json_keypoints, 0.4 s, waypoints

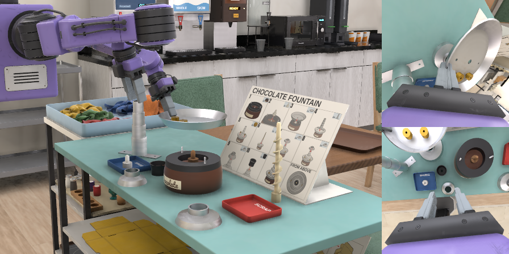R 380 -125 264, 26 1 -96, 10 -100 1, 46. L 609 64 154, 11 -53 -84, 17 -82 54, 3. Base. Camera -310 -1543 537, 51 83 -23, 85 -53 0
{"right": {"points": [348.9, -126.5, 380.1, 377.3, -92.2, 263.9, 383.5, -157.7, 264.7]}, "left": {"points": [595.7, 127.2, 255.0, 610.5, 54.2, 160.3, 606.6, 72.9, 147.9]}, "base": [0.0, 0.0, 0.000]}

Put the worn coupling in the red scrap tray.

{"right": {"points": [432.8, -226.0, 293.3, 482.0, -218.8, 180.4, 456.1, -270.4, 180.5]}, "left": {"points": [594.3, 128.9, 256.4, 609.1, 55.3, 162.2, 605.8, 71.6, 151.1]}}
